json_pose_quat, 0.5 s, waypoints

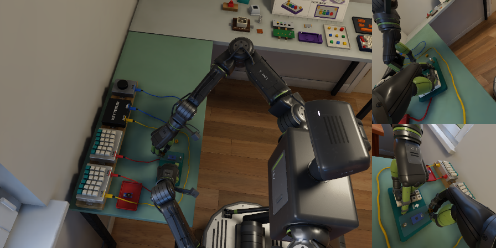R 493 -171 51, 2 5 -100, 79 62 4, 5, tips 12 36 123, 23 58 125, 6 53 123, -10 43 56, -22 42 50. L 440 -75 12, 0 -11 -99, -4 99 -11, 0, tips 33 -78 94, 29 -109 121, 6 -40 64, -10 -38 59, -22 -38 55. Base. Camera 378 391 1140, 3 -55 -84, -99 -12 4
{"right": {"position": [0.493, -0.171, 0.051], "rotation": [0.002, -0.437, -0.899, -0.026], "gripper": 0.005, "thumb": [0.012, 0.036, 0.123], "index": [0.023, 0.058, 0.125], "middle": [0.006, 0.053, 0.123], "ring": [-0.010, 0.043, 0.056], "little": [-0.022, 0.042, 0.050]}, "left": {"position": [0.440, -0.075, 0.012], "rotation": [0.002, 0.018, -0.998, 0.055], "gripper": 0.000, "thumb": [0.033, -0.078, 0.094], "index": [0.029, -0.109, 0.121], "middle": [0.006, -0.040, 0.064], "ring": [-0.010, -0.038, 0.059], "little": [-0.022, -0.038, 0.055]}, "base": [0.000, 0.000, 0.000]}

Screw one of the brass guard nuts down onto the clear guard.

{"right": {"position": [0.489, -0.166, 0.048], "rotation": [-0.004, -0.748, -0.663, -0.011], "gripper": 0.000, "thumb": [0.020, 0.048, 0.119], "index": [0.022, 0.053, 0.123], "little": [-0.021, 0.041, 0.051]}, "left": {"position": [0.440, -0.072, 0.001], "rotation": [0.001, 0.019, -0.999, 0.030], "thumb": [0.033, -0.079, 0.094], "index": [0.026, -0.096, 0.126], "little": [-0.022, -0.038, 0.054]}, "base": [0.000, 0.000, 0.001]}
